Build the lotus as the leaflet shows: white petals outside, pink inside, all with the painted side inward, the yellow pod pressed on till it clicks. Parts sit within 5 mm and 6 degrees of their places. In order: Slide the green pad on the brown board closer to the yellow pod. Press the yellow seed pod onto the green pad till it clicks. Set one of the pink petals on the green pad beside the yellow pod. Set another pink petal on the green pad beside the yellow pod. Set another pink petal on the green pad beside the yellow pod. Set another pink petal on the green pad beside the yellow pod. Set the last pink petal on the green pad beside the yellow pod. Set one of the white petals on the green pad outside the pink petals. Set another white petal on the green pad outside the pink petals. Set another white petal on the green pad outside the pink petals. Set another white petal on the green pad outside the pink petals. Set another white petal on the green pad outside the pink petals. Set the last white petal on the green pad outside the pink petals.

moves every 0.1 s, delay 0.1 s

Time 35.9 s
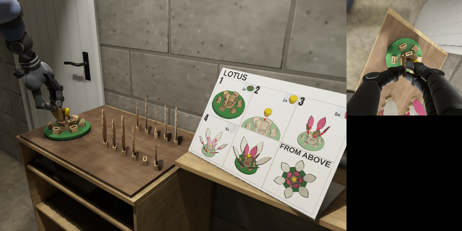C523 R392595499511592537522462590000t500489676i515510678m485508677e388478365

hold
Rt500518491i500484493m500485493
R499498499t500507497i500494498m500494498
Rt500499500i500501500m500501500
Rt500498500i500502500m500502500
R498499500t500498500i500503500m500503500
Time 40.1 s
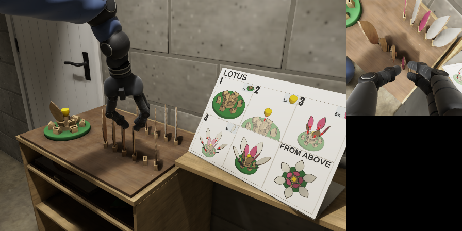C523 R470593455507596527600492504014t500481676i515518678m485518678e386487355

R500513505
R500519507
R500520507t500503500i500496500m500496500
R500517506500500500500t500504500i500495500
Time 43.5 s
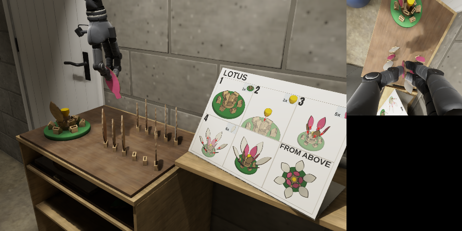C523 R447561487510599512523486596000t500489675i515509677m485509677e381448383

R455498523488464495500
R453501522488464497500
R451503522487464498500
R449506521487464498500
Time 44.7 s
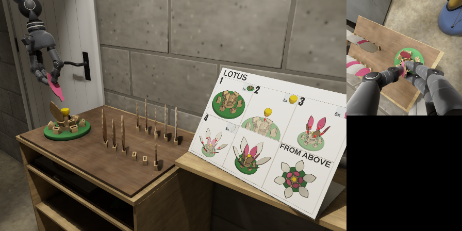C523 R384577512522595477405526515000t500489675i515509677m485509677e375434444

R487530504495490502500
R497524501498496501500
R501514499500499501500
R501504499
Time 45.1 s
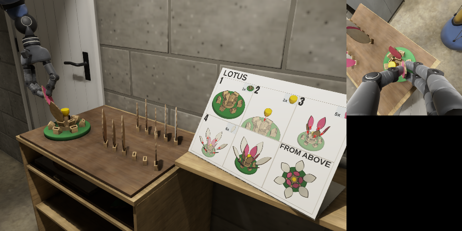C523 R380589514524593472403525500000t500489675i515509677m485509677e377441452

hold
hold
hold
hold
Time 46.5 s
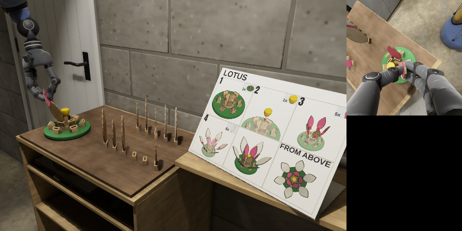C523 R380590513522594473403523502000t500489675i515509677m485509677e378441451

R501503499
R501503499
R501503499
R500503499
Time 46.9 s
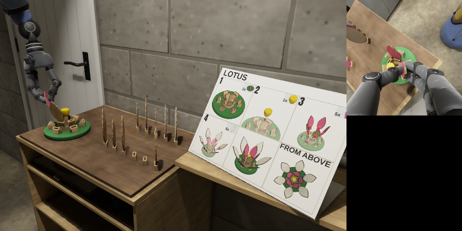C523 R381592513522594473403523502000t500489675i515509677m485509677e379443451

R500503499
R501503499
R501503499
R501503499
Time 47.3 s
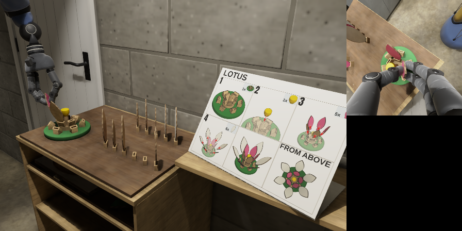C523 R382594513522594473403523502000t500489675i515509677m485509677e380444452

R501503499
R500502499
hold
R499499499
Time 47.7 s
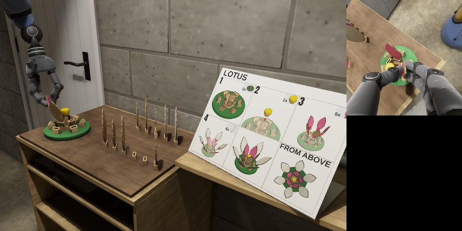C523 R382596513522594473403523502000t500489675i515509677m485510677e381445452

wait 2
Rt500511495i500491496m500490496
R498498499t500501500i500499500m500499500
Rt500499500i500501500m500501500
Rt500498500i500502500m500503500
Rt500497499i500503499m500504499
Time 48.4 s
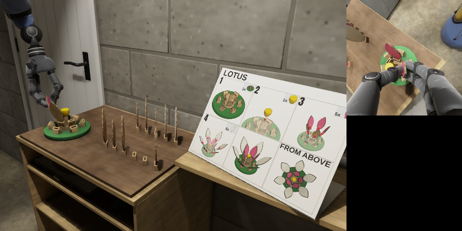C523 R382596513522594473403523502001t500487676i515510678m485511678e381445453

Rt500495500i500506500m500505500
Rt500495500m500505500
R498496499501500500500t500497501
R496488498i500502500
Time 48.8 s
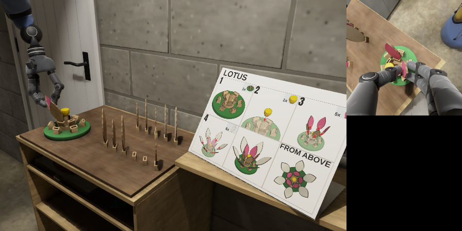C523 R382596513522594473403523502012t500482676i515516678m485516678e381445452

R493480498
R490473498
R492471497e491484492
R498472494501499501500e492483485
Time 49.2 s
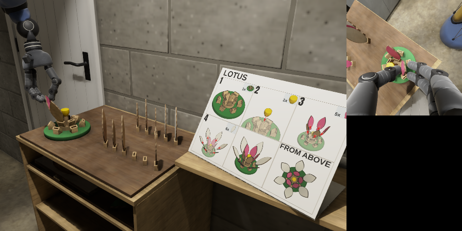C523 R380589513522594474403523502014t500481677i515517678m485517678e378441449

R508475487502498502500e491480477
R522478478504496503500e490478463
R534479471505495503500e492481450
R541482466507495504500e497489442
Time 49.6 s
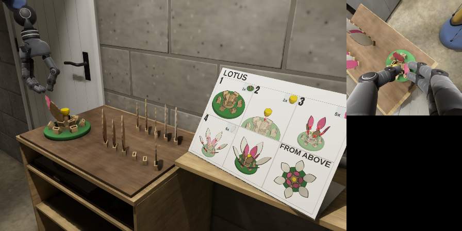C523 R385578506520596479402520499014t500481677i515517678m485518678e373429432

R544485466507495505500
R549489465508494505500
R552492464509493505500
R555494462510494505500
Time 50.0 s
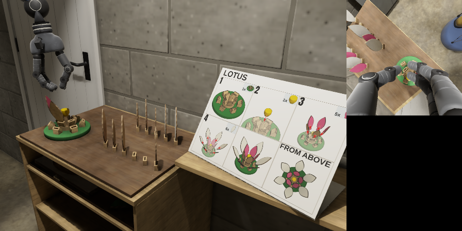C523 R402574495515598489401514494014t500481677i515517678m485518678e372427413

R557497462511494505500
R556501465511495506500
R557505467512495506500
R556510470512495507500
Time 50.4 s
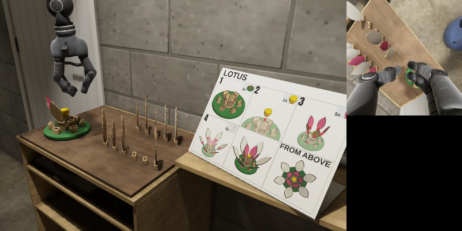C523 R428573478504600507401505486014t500481677i515517678m485518678e372434386

R554514472512496507500
R544518480510497506500
R533520487508498505500
R519519495506499503500
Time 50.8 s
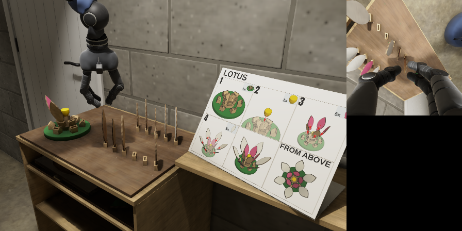C523 R448579469494597522402498481014t500481677i515517678m485518678e377444379

R508516500
R500509503
hold
R498499501
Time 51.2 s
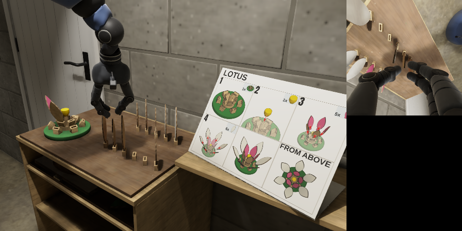C523 R453587468490596527402496480014t500481677i515517678m485518678e381451378

hold
hold
hold
hold
R498498502
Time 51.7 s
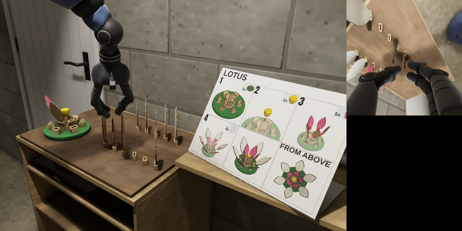C523 R453587468491596527402496480014t500481677i515517678m485518678e381451378

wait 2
R499499501
hold
R499500501
R498505502
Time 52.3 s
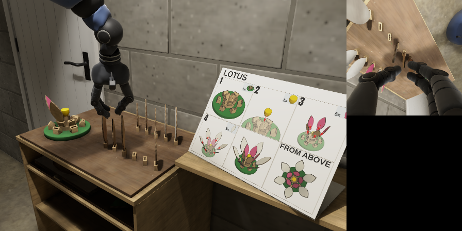C523 R453587468491596527402496480014t500481677i515517678m485518678e381451378

R497512504
R497519506
R497522508
R497522508
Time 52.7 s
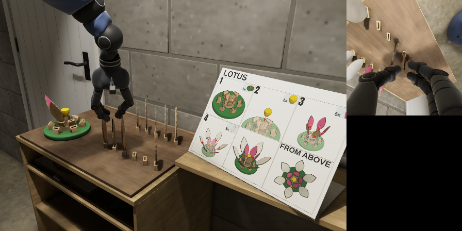C523 R452593470491596527402496480014t500481677i515517678m485518678e384455380

R497520507t500504500i500496500m500497500
R497516505t500505500m500496500
R496512504t500505500i500496500
R498506502t500505500i500495500m500496500
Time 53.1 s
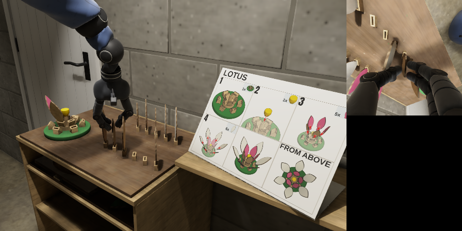C523 R452601473490596527402496480008t500484677i515515678m485516678e387459382

Rt500505500m500496500
Rt500499500i500501500m500496500
Rt500499500i500500499m500496501
Rm500496500
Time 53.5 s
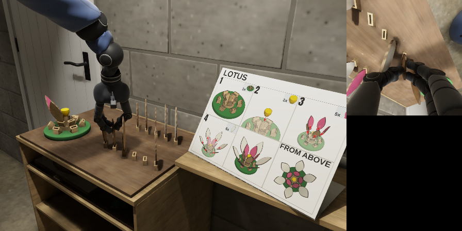C523 R452603473491596527402496480002t500488677i515513679m485511678e387460382

Rt500506498i500495499m500498499
R498498500t500512495i500491497m500495497
R498491500t500516493i500488496m500492496
R499482501t500517492i500487495m500489495
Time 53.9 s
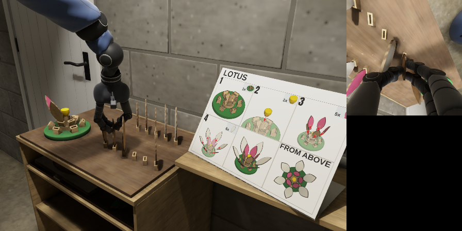C523 R451603473491596527402496480000t500488677i515512678m485509678e387460382

R499473502501500499500t500519491i500485494m500487494
R498468506501499499500t500520489i500483492m500485492
R495467517500496499500t500519490i500484493m500485493
R492469532499492498500t500516492i500487494m500488494
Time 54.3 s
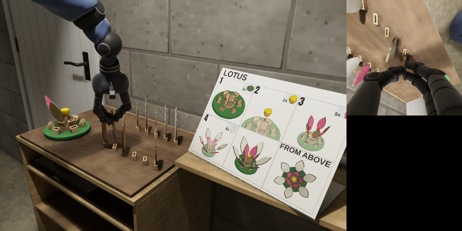C523 R451592475492596528402498479000t500490676i515511678m485509677e384453382

R485474545498489499500t500517492i500486494m500487494
R477479552496487501500t500516492i500487494e508494547
R469485554495485504500m500487494e509498554
R463490554495485507500t500519491i500485494m500485493e509501560
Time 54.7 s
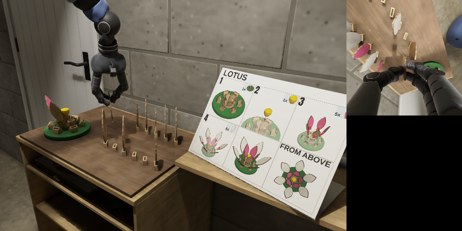C523 R446583490489597523406497466000t500490676i515511678m485510678e384448393

R458495550495486509500t500521489i500483492m500483492
R455499545494486512500t500523487i500481491m500482490
R453503539494487513500
R453507534495489514500t500523488m500482491
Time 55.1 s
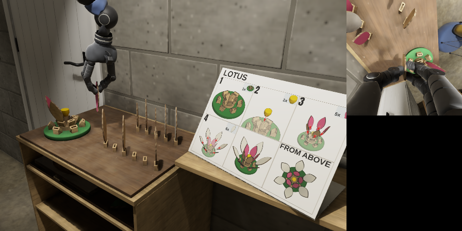C523 R429580511473596511417483448000t500490676i515511677m485509677e386447417

R460510524496492513500
R469512514497495510500
R480513505498497506500
R489512499t500518491i500485493m500485493
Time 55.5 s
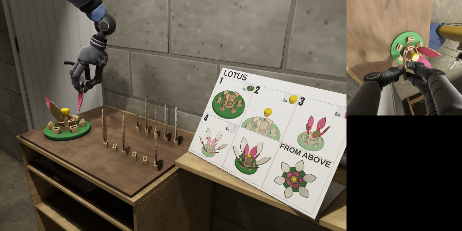C523 R412585522457590500428466440000t500490676i515511677m485510677e388452433

R495507497t500515493i500487495m500487495
R498501498501500501500
Ri500486494m500487494
hold
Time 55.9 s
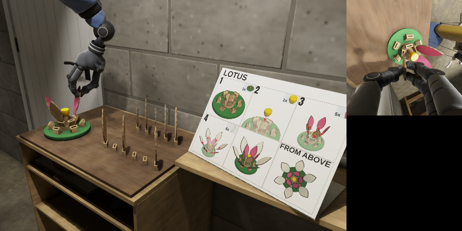C523 R409589522454589499430463439000t500490676i515511678m485510677e389455435

hold
hold
R500498498
R500498496
hold
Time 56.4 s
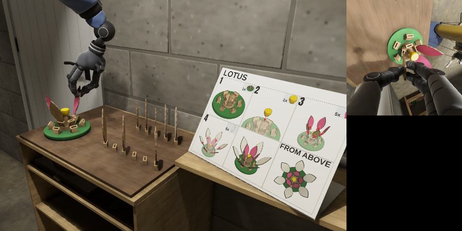C523 R409589522454589500430463439000t500490676i515511678m485510677e390455435

hold
hold
hold
R499500500499499499500
R499501500
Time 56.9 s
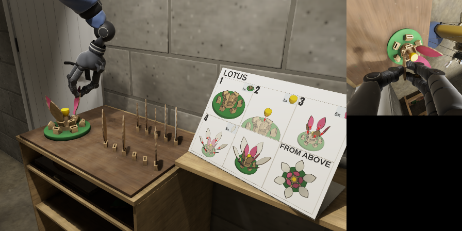C523 R409589522454589500430463439000t500490676i515511678m485510677e389455434

R499502500
R499503498
R498503497
R497503498
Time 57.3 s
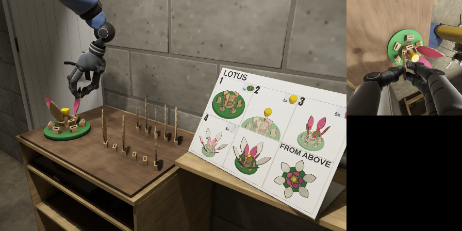C523 R409590522455589498430463439000t500490676i515511678m485510677e389455436

R497503498
R498503498
R498503498
R498503498
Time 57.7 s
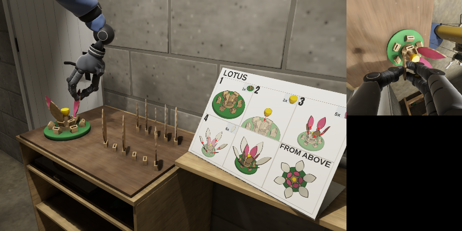C523 R409592521455589498430463439000t500490676i515511678m485510677e390456436

R497503498
R497503497
R498503497
R498502498
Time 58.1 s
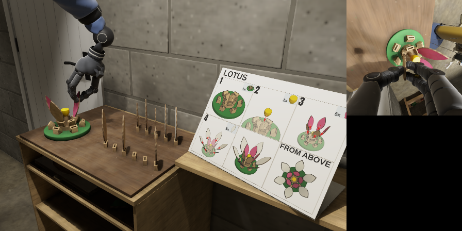C523 R408594521454589498430463439000t500490676i515511678m485510677e391457435

hold
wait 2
R500498499t500510496i500491496m500491496
R501498499t500502499i500498499m500498499
Rt500499500i500501500m500501500
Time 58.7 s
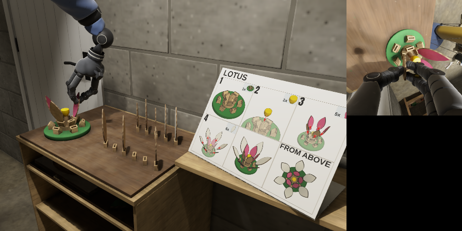C523 R408595521455589498430463439000t500490676i515511678m485510677e391457435

Rt500498500i500502500m500502500
Rt500497500i500503500m500503500
Rt500495500i500505500m500505500
Rt500494500
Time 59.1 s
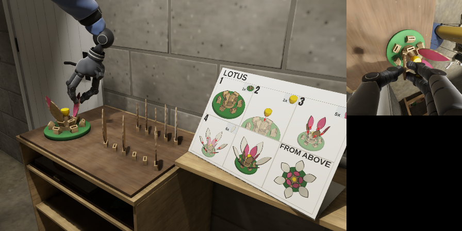C523 R408595521455589498430463439005t500486676i515514678m485513678e391458435

R500496499t500496500i500502500
R503489499m500502500
R508481499500499500500
R512473499
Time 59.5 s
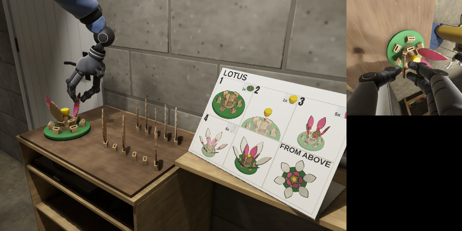C523 R410593521455589498430463438013t500481677i515518678m485517678e390457435

R517470499499501499500
R528470499497503496500
R540477498495505492500
R551485498493508488500
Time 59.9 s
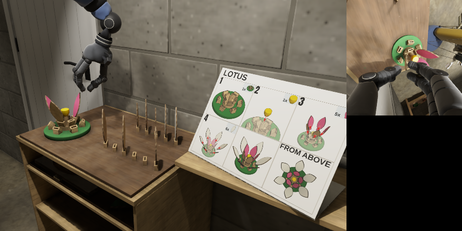C523 R420581521458591497427464441013t500481677i515518678m485517678e386450439

R558492497492510485500
R562499496491513483500
R562505496491515482500
R559511495492516483500
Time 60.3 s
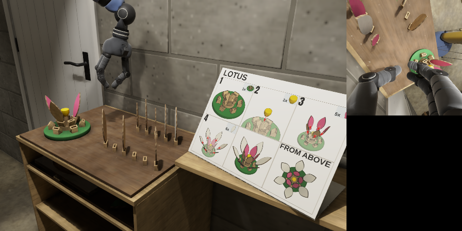C523 R448580520479597490411477461013t500481677i515518678m485517678e383450455

R552515494494516485500
R541519494496514489500
R529519494497511492500
R514518495498506495500
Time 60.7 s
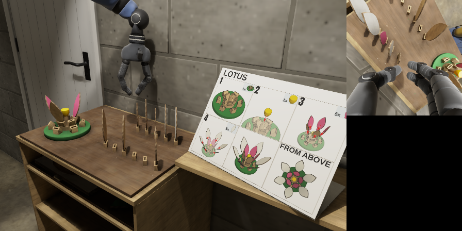C523 R467588518491599486403488481013t500481677i515518678m485517678e386461463

R503514496499503497500
R498507497
hold
hold
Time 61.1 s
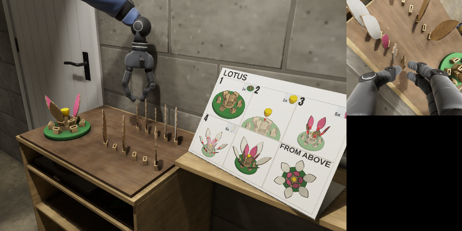C523 R468592517493599485402490484013t500481677i515518678m485517678e387463463

R499507498
R499515497
R498521496
R497521495t500504500i500496500m500497500
